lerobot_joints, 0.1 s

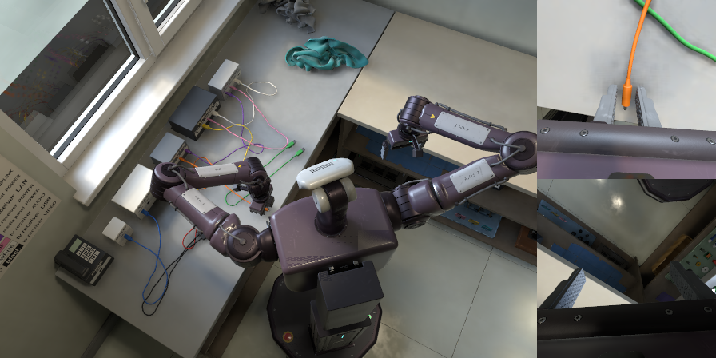R joints 3 121 3 135 -71 26 139, 329 -337 233, 0 0 -100, 0 100 0, 110. L joints 94 40 -124 122 -61 -13 43, 337 154 14, -1 0 -100, 82 -57 -1, 24. Torso joints 709. Base. Camera -289 146 1561, 43 -2 -90, -22 -97 -8
{"right_j1.pos": 3.0, "right_j2.pos": 120.5, "right_j3.pos": 3.3, "right_j4.pos": 135.1, "right_j5.pos": -71.5, "right_j6.pos": 25.5, "right_j7.pos": 139.4, "right_grip.pos": 100, "left_j1.pos": 94.3, "left_j2.pos": 39.7, "left_j3.pos": -124.5, "left_j4.pos": 122.0, "left_j5.pos": -60.8, "left_j6.pos": -13.1, "left_j7.pos": 43.2, "left_grip.pos": 22, "t1.pos": 708.9, "forward.pos": 0.0, "left.pos": 0.0, "turn_left.pos": 0.0}

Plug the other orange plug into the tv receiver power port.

{"right_j1.pos": 3.0, "right_j2.pos": 120.5, "right_j3.pos": 3.3, "right_j4.pos": 135.0, "right_j5.pos": -71.5, "right_j6.pos": 25.5, "right_j7.pos": 139.4, "right_grip.pos": 100, "left_j1.pos": 94.3, "left_j2.pos": 39.7, "left_j3.pos": -124.5, "left_j4.pos": 122.0, "left_j5.pos": -60.8, "left_j6.pos": -13.1, "left_j7.pos": 43.2, "left_grip.pos": 1, "t1.pos": 708.9, "forward.pos": 0.1, "left.pos": 0.1, "turn_left.pos": 0.0}
